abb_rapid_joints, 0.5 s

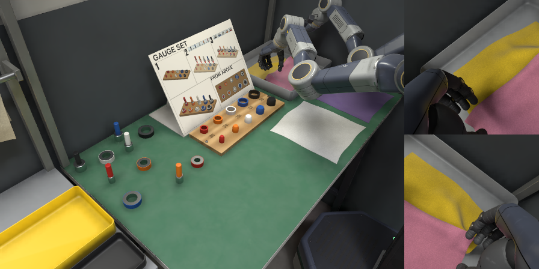R joints -12 53 45 68 -19 -85 -28, 621 -271 920, -16 7 -99, 99 1 -16, 36, tips 15 21 124, 21 72 125, 4 73 125, -13 73 121, -28 75 109. L joints -6 66 -57 50 39 -69 43, 623 -82 920, -17 -14 -98, -98 14 15, 36, tips 15 -21 125, 21 -73 125, 4 -72 125, -12 -73 122, -28 -75 109. Torso joints 606. Base. Camera 16 1034 1602, 51 -56 -65, -74 -67 0
T_ROB_R: MoveAbsJ [-12.4,53.0,44.5,68.5,-18.7,-85.2,-27.9], vmax, fine, tool0;
T_ROB_R: g_MoveTo 36.5;
T_ROB_R: Set_thumb [14.9,21.1,124.4];
T_ROB_R: Set_index [21.2,72.4,125.1];
T_ROB_R: Set_middle [3.8,72.8,125.3];
T_ROB_R: Set_ring [-12.6,73.1,121.3];
T_ROB_R: Set_little [-27.6,75.3,109.3];
T_ROB_L: MoveAbsJ [-5.5,65.6,-57.1,49.8,38.6,-69.0,42.6], vmax, fine, tool0;
T_ROB_L: g_MoveTo 36.3;
T_ROB_L: Set_thumb [15.5,-21.1,124.6];
T_ROB_L: Set_index [21.2,-72.5,125.1];
T_ROB_L: Set_middle [4.2,-72.4,125.4];
T_ROB_L: Set_ring [-12.5,-73.3,121.6];
T_ROB_L: Set_little [-27.6,-75.2,109.5];
Set_torso [606.3];
Set_base [0.0,0.0,0.0];

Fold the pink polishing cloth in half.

T_ROB_R: MoveAbsJ [-15.4,50.1,46.6,77.5,-18.3,-90.3,-29.8], vmax, fine, tool0;
T_ROB_R: g_MoveTo 36.4;
T_ROB_R: Set_thumb [14.9,21.2,124.4];
T_ROB_R: Set_index [21.1,72.8,125.5];
T_ROB_R: Set_middle [3.8,72.7,125.2];
T_ROB_R: Set_little [-27.6,75.4,109.3];
T_ROB_L: MoveAbsJ [-2.7,63.0,-57.8,59.9,36.7,-74.7,46.9], vmax, fine, tool0;
T_ROB_L: g_MoveTo 36.7;
T_ROB_L: Set_thumb [15.2,-20.7,124.7];
T_ROB_L: Set_index [21.3,-72.7,125.2];
T_ROB_L: Set_middle [4.2,-72.3,125.5];
T_ROB_L: Set_ring [-12.7,-72.9,121.7];
T_ROB_L: Set_little [-27.0,-75.3,109.3];
Set_base [-0.2,0.2,0.0];
